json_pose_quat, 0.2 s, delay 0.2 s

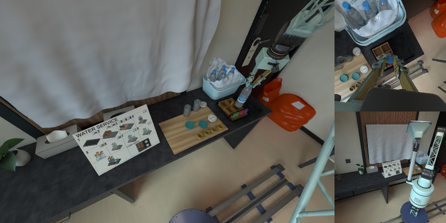R 942 69 274, 24 6 -97, 26 -97 0, 28. Base. Camera 50 246 819, 58 30 -76, 46 -89 0
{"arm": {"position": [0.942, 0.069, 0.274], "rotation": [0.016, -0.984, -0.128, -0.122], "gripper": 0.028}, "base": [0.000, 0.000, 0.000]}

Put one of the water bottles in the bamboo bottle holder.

{"arm": {"position": [0.941, 0.069, 0.267], "rotation": [0.015, -0.984, -0.128, -0.120], "gripper": 0.023}}
